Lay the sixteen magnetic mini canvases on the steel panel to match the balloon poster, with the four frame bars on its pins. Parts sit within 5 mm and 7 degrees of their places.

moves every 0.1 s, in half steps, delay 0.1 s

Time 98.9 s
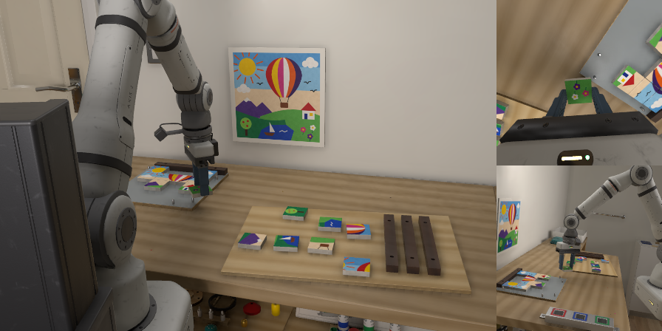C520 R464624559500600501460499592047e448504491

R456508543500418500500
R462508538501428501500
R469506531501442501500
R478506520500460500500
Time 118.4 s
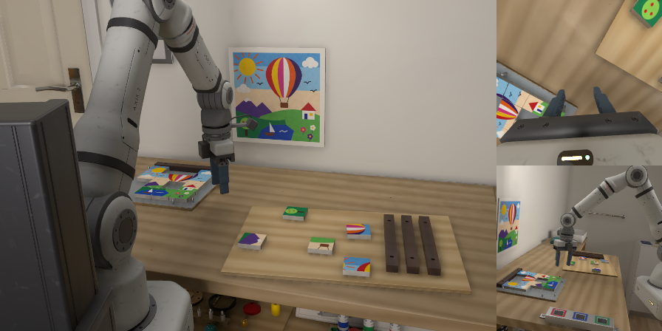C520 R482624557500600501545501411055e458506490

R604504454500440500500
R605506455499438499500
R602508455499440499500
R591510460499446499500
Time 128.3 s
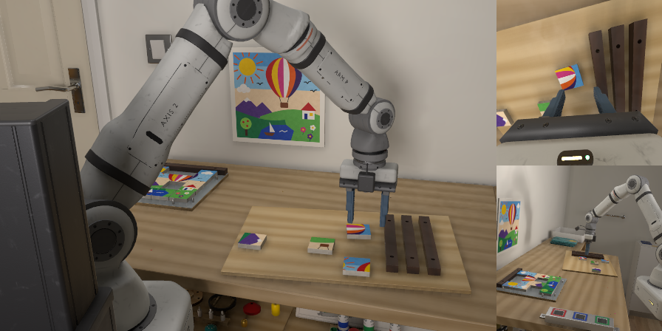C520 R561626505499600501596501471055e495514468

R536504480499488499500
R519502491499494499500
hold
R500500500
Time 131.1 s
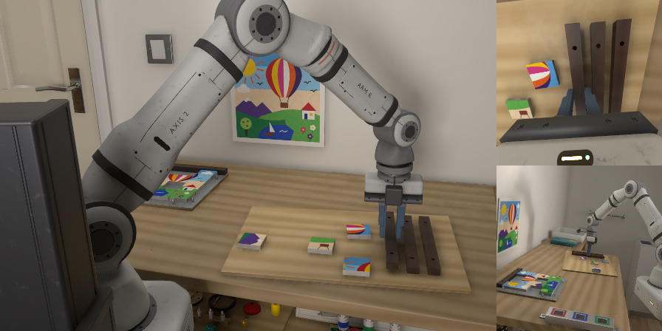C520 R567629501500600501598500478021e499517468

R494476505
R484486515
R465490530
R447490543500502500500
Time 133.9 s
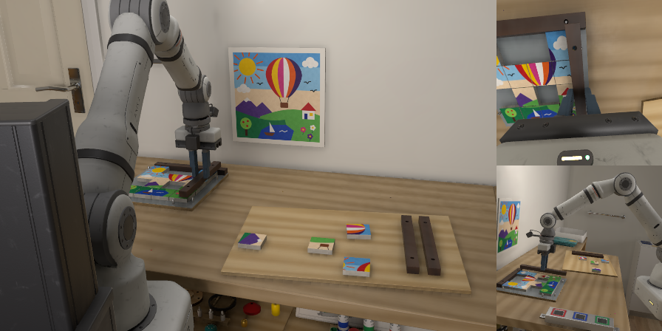C520 R463625585499600501594501466021e449517507

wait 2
R501500499
R504502496
R509504495
R509504495
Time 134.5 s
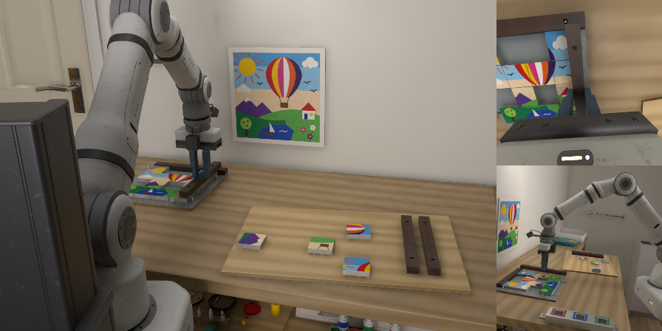C520 R463626584499600501594501466021e449517507

R509506495
R507508496
R506508497
R501508499
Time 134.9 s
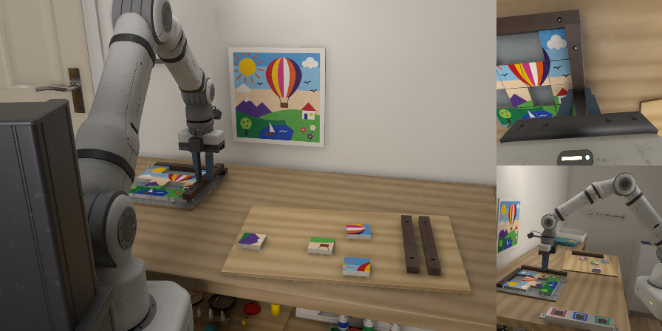C520 R465627584499600501594501466021e450517507

R499508499
R499508499
R500508500
R499508501
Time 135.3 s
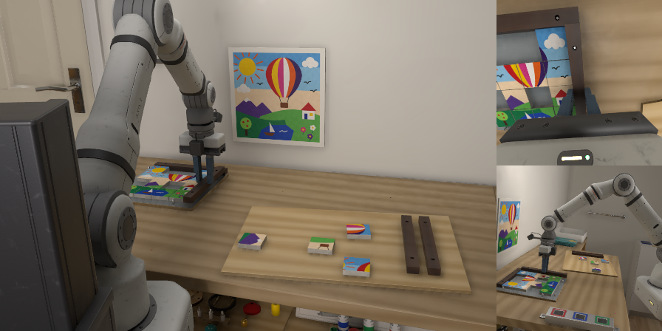C520 R465629583499600501594501466021e450518508

R500510500
R500508500
R500506500
hold
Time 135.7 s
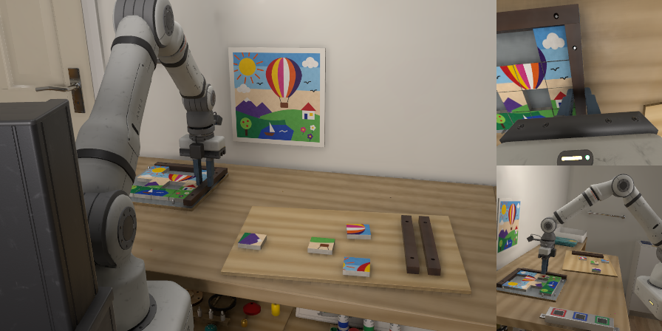C520 R465631584499600501594501466021e450519509

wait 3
R500498500500500500510
R500498500500500500506
hold
hold
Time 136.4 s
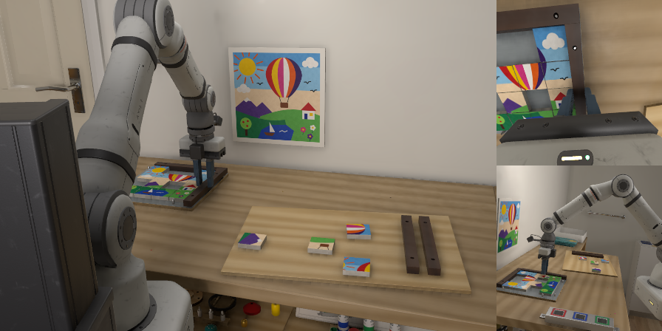C520 R465631584499600501594501466024e450519509

R500496500
R500484500
R503472497
R515474489
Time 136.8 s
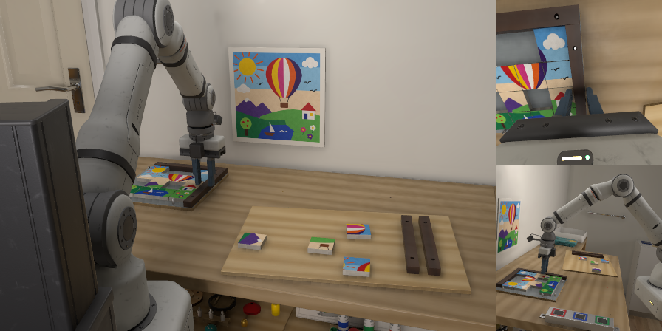C520 R465629584499600501594501466027e450518508

R529484479
R548490464
R566490450500498500500
R585490439
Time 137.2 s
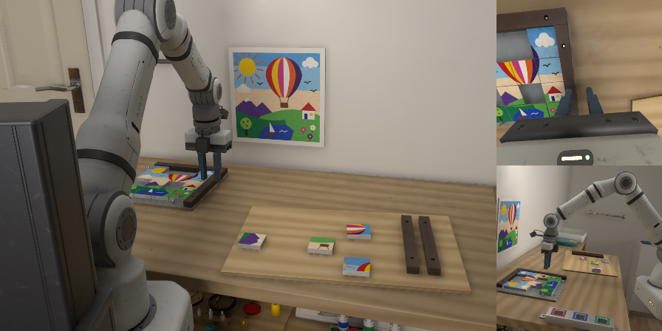C520 R473626578499600501594501466027e454514502

R595490432500496500500
R599492428
R601494427500498500500
R601494427499496499500
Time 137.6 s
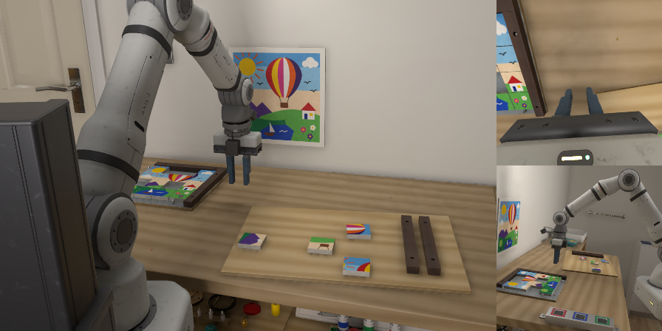C520 R494624563499600501595501469027e464510494

R599496428499496499500
R599496428
R599498428500498500500
R599498428500496500500
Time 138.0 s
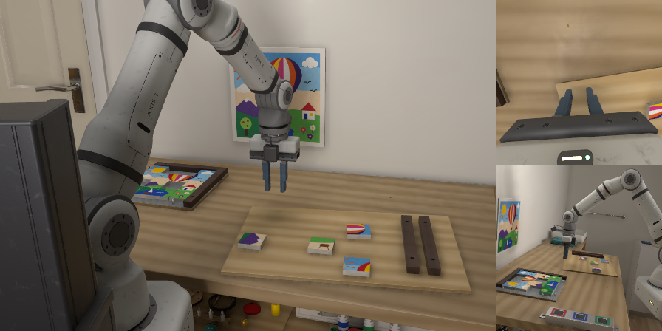C520 R516623547499600501596501471027e473509486

R599500428499496499500
R599500428
R599502428499498499500
R599504428500496500500
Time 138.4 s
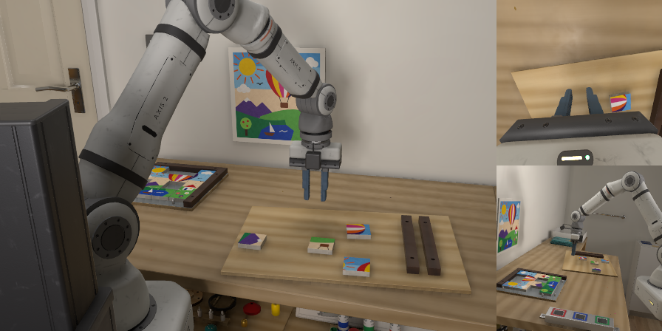C520 R535623534500600501596501473027e481510481

R599504428500496500500
R601504427
R599504428499498499500
R599508428499496499500
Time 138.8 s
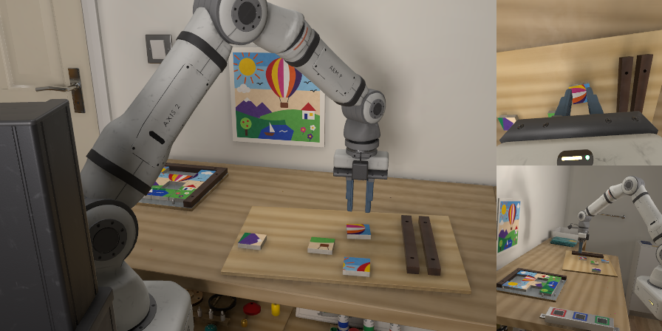C520 R560624516499600501597501475027e495516473

R596508431
R588508439501498499500
R572506448501498499500
R550506463499498499500
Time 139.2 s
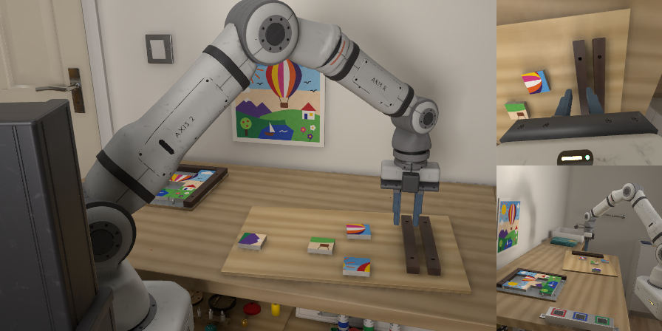C520 R580625502500600502597501478027e506524467

R534506477
R516502491
R504500496
hold
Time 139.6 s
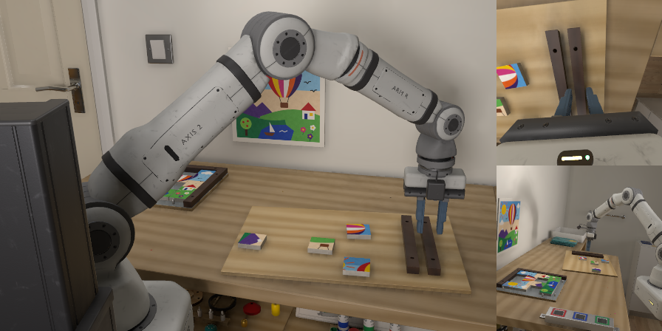C520 R586626497500600501598500478027e509527466

hold
R500516500
R499530501
R499528501
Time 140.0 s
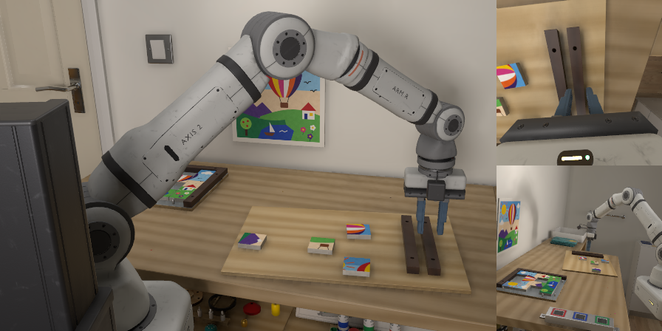C520 R586629497500600501598500478027e510528467

R500516500
R500508500
hold
hold
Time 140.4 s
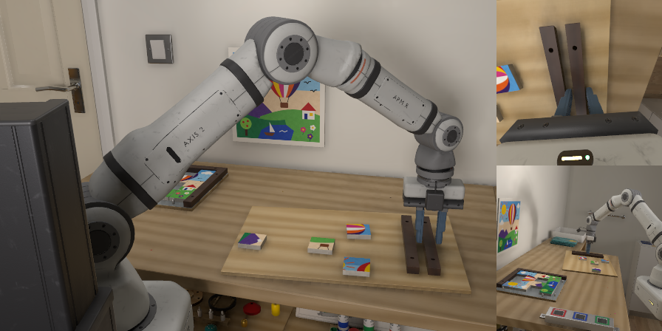C520 R586632497500600501598500478027e511529467

hold
R500498500500500500485
hold
hold
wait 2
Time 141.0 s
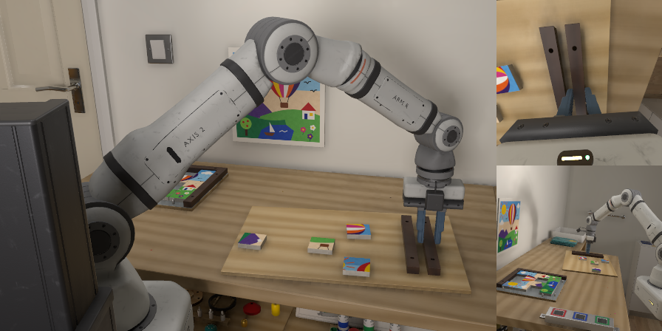C520 R586632497500600501598500478021e510529467

hold
R500498500
R500486500
R500474500
R500470500
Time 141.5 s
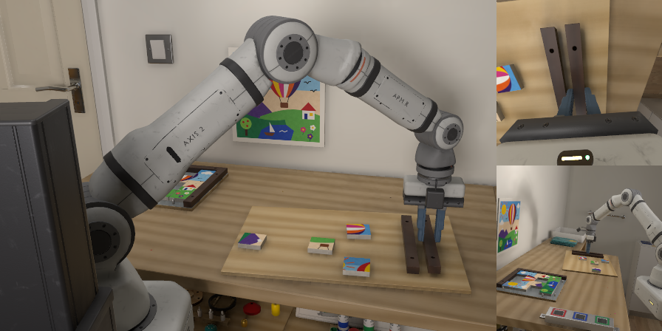C520 R586630497500600501598500478021e510528467

R499474501
R488482508
R472488517
R450492532
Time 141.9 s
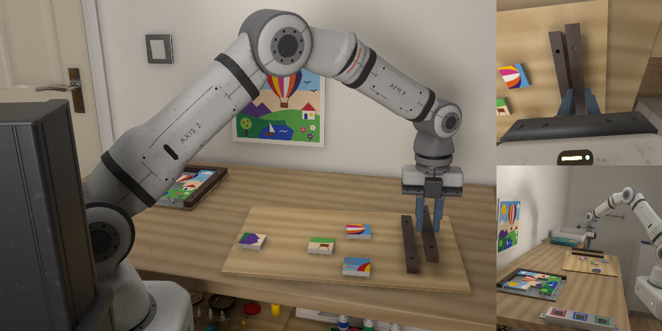C520 R583625499500600501598500478021e507524467

R432494544500502500500
R414492554
R404492564501502501500
R397492568
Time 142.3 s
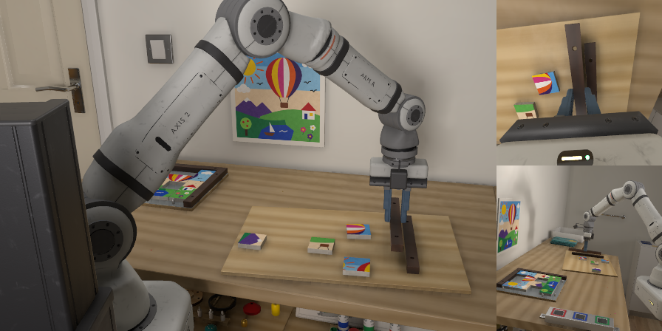C520 R566624511500600501597500477021e497516472

R397494568500502500500
R397494568500502500500
R397494568
R398496566500502503500
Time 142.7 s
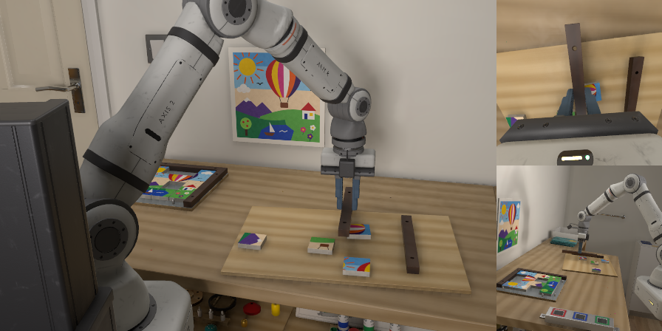C520 R546623524501600501597500476021e487511476

R395496566
R397496568501504501500
R397496568
R398498566500502500500
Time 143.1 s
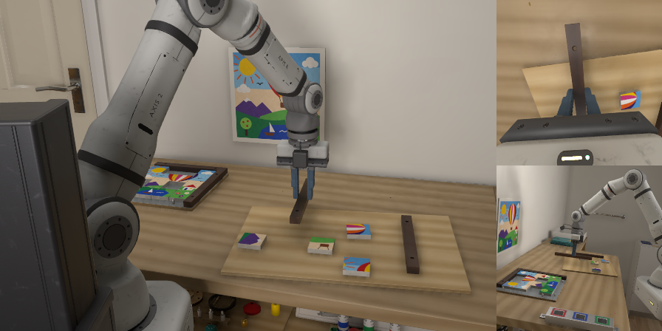C520 R520622540500600501596500473021e473507483

R398498566500502500500
R397498568
R397500568501502501500
R398500569
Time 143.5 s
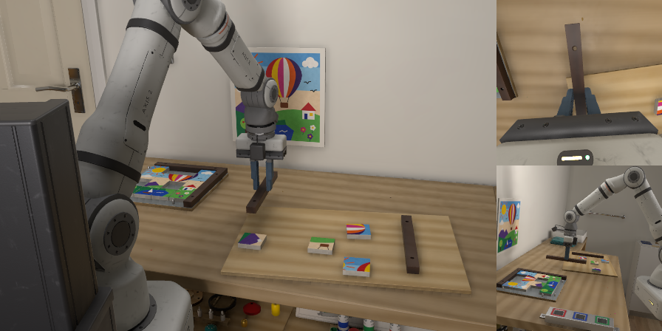C520 R497622554500600501596500472021e463507489

R399500568501502501500
R398502566
R398502566500502500500
R397502568500504500500
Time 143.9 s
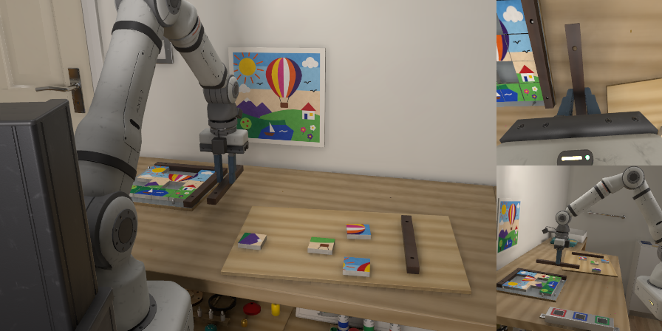C520 R477622567500600501596501471021e456508495

R397502568
R398504566501502501500
R398504569501502501500
R397504568
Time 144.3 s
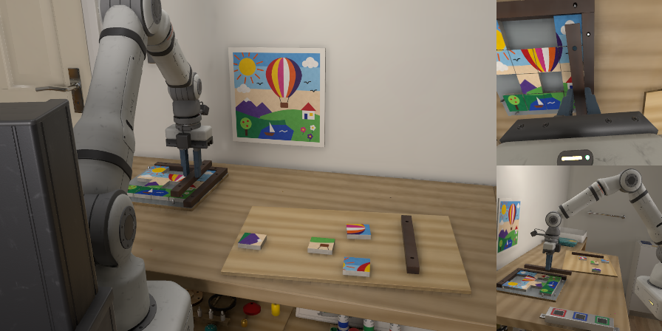C520 R452623584500600501595501469021e443515506

R397504568501502501500
R398504566
R401506566500502500500
R411506560500502500500
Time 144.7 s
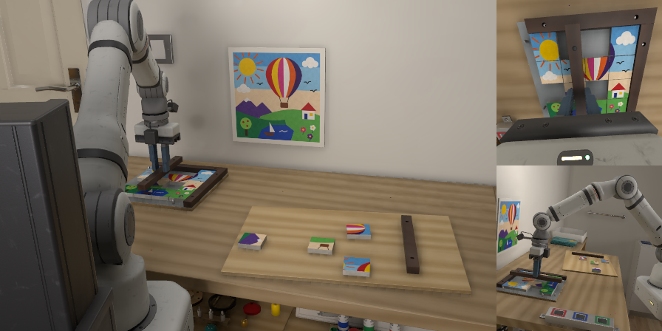C520 R429624598499600501594501467021e433524515

R426506549501502501500
R445504534501502501500
R464504522
R483502511
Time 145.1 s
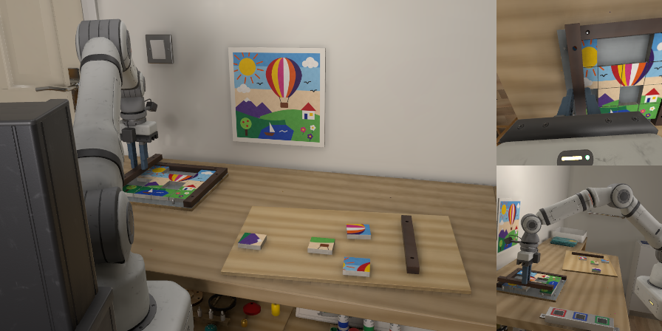C520 R416625606499600501594501466021e426532521

R496500504
hold
hold
hold
hold
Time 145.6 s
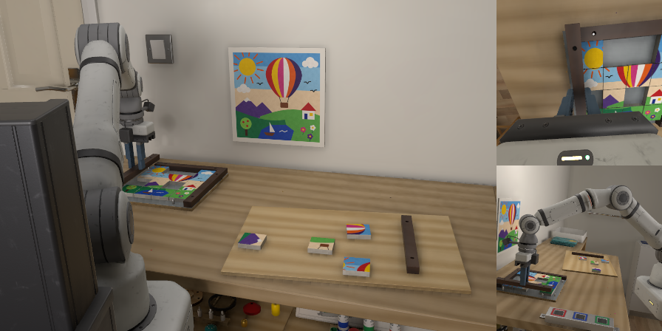C520 R416625607499600501594501466021e426532521

R497500500
R493502501
R491504502
R491504502
R493506501
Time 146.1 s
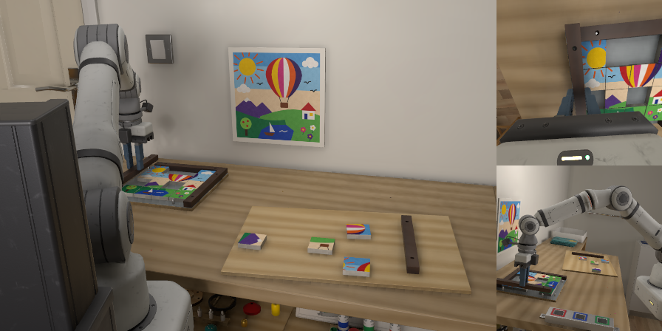C520 R414626607499600501594501466021e425533521

R493508501
R496510501
R499508501
R500506500
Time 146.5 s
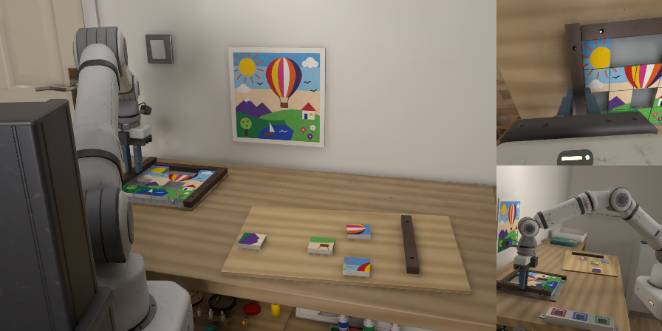C520 R413628608499600501594501466021e425535522

R501508499
R501508499
R500508500
R501508499
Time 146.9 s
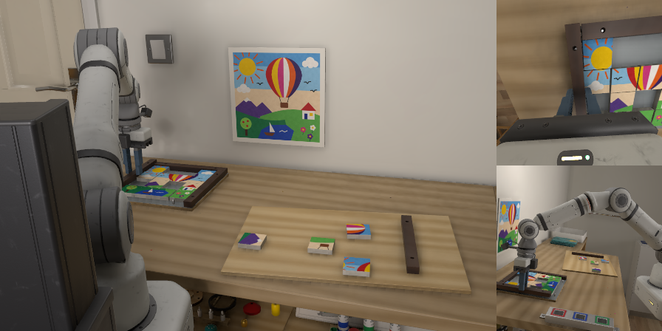C520 R413630608498600501594502466021e425535523

R501506499
R501504499
hold
hold
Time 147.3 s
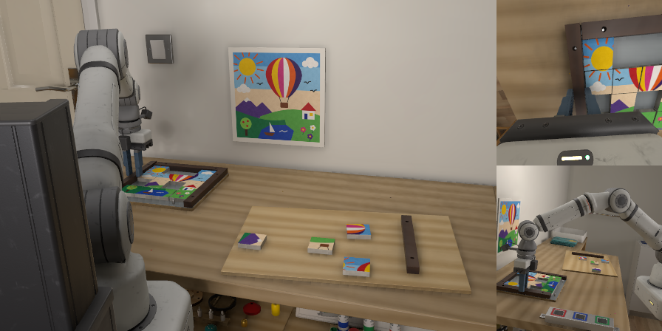C520 R413631608499600501594502466021e425535523

R501500499500500500510
R501500499500500500506
hold
hold
hold
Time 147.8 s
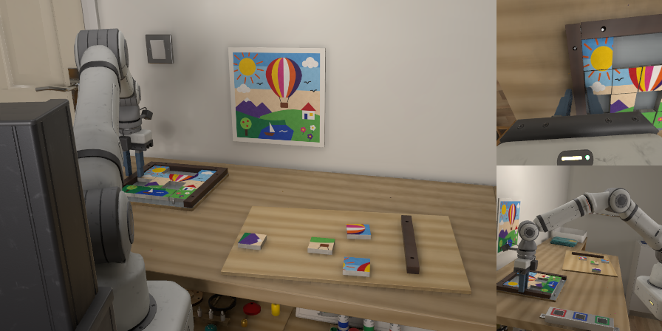C520 R413631608499600501594502466027e425535523

R499486501
R500472500
R510472491
R525482483
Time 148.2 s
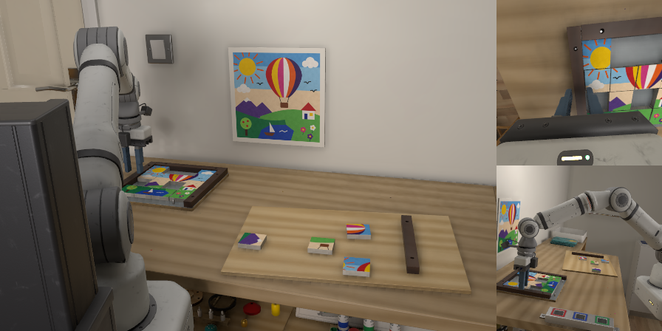C520 R414627607499600501594502466027e425533521

R545490469
R566492456500498500500
R585490441
R599490434499498499500
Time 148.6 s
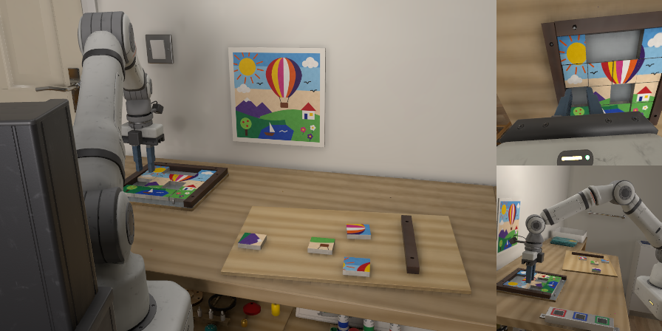C520 R425626600499600501594502467027e430527517

R605492428499498499500
R605492428500496500500
R605492428
R605494428499498499500
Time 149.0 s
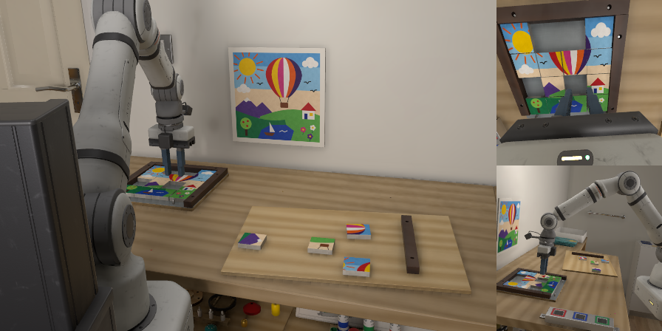C520 R451624583499600502595502469027e443514505

R607496427499498499500
R606496430
R606496430499498499500
R605498428499496499500
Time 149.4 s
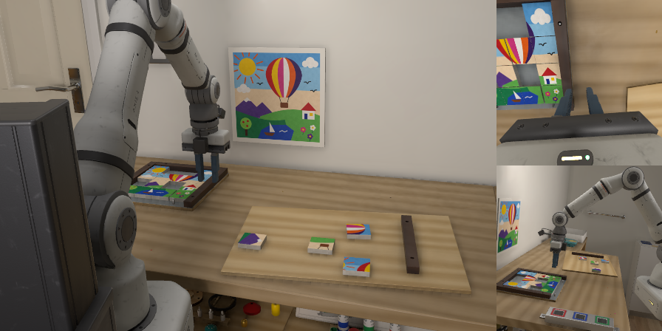C520 R474623567499600501595501470027e453508496

R607498427
R607500427500498500500
R606500430
R606500430499498499500
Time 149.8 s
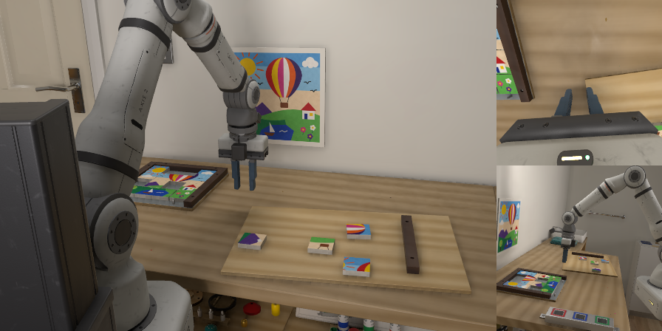C520 R498623552499600502596501472027e463506488

R606500430499498499500
R605500428499498499500
R605502428499498499500
R606502430499496499500
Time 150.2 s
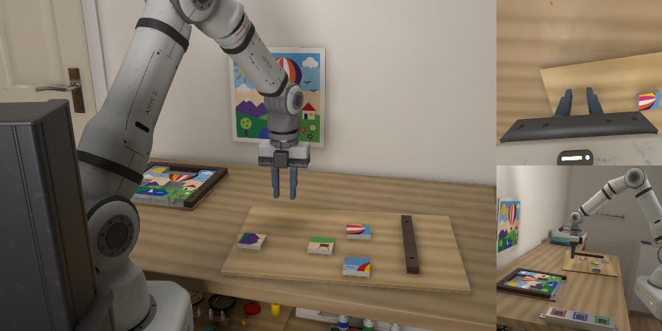C520 R521623536500600501596501474027e474506481

R606504430
R606504430500498500500
R606504430500498500500
R606504430
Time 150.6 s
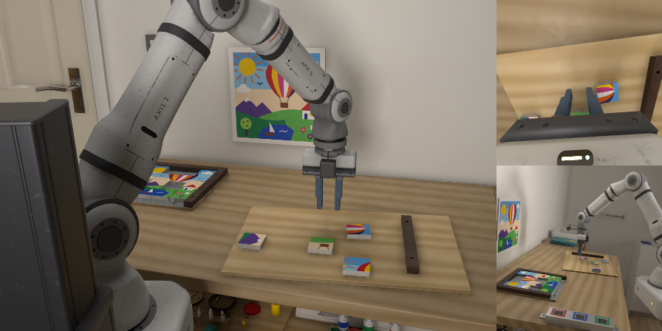C520 R542624523499600501597501476027e482509477

R606506430499498499500
R604506429
R596508436500498497500
R582506444
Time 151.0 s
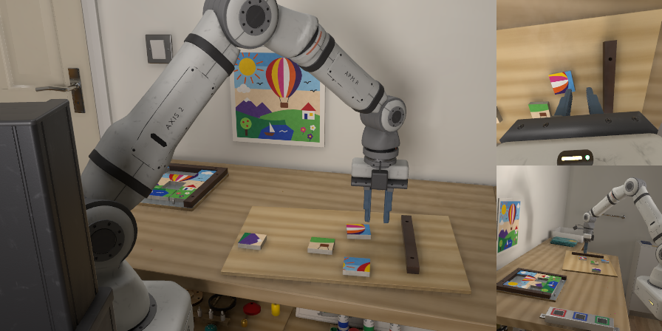C520 R567625506500600501597501477027e498517470

R560506459500498500500
R541504473
R522502488
R507500496
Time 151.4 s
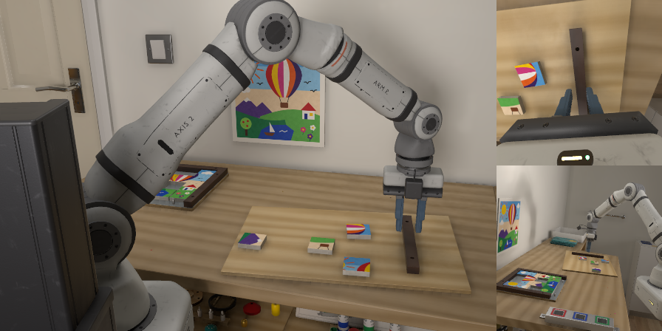C520 R577626499499600501598501478027e504521467

hold
hold
R499516501
R497530500
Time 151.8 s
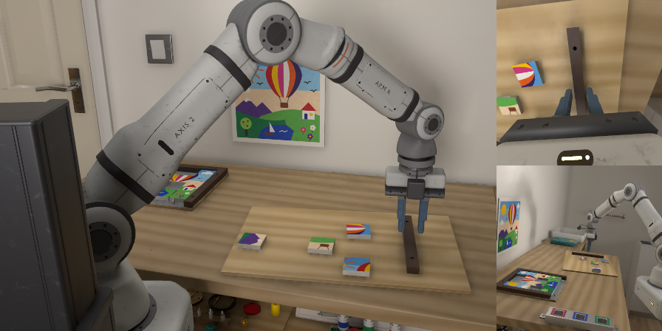C520 R577628499500600501598500478027e504522467

R500528500
R500516500
R500508500
hold
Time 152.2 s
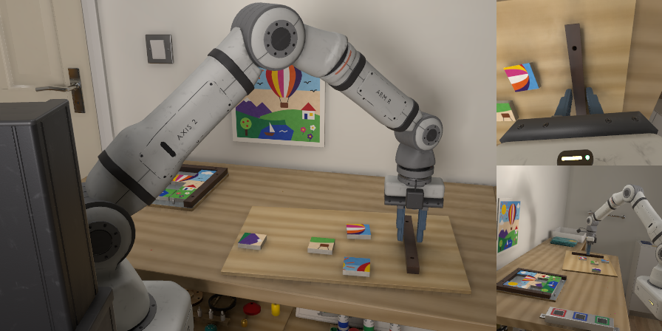C520 R577632499500600501598501478027e506523468

R500500500
hold
R500500500500500500485
hold
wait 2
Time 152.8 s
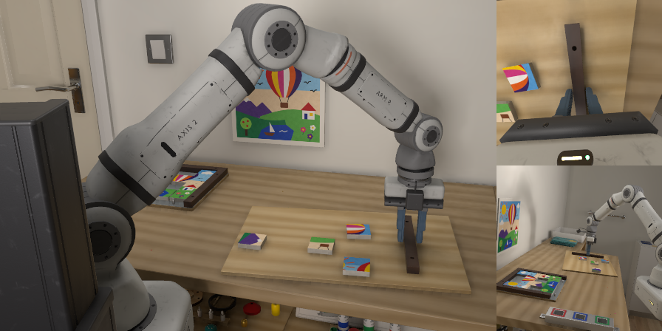C520 R577632499500600501598501478021e506523468

R500496500
R500484500
R500474500
R499470499
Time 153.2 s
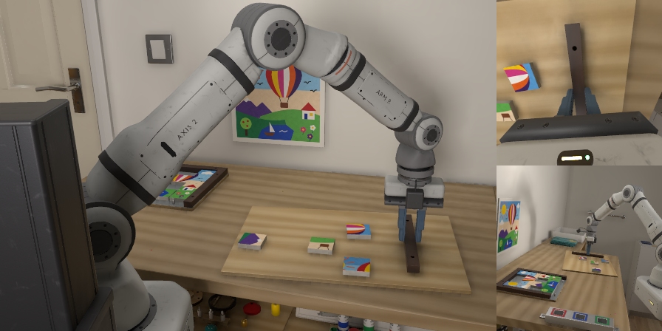C520 R577630499500600501598500478021e505522467

R497474500
R487480507500504500500
R470488517500510500500
R446492527500518500500
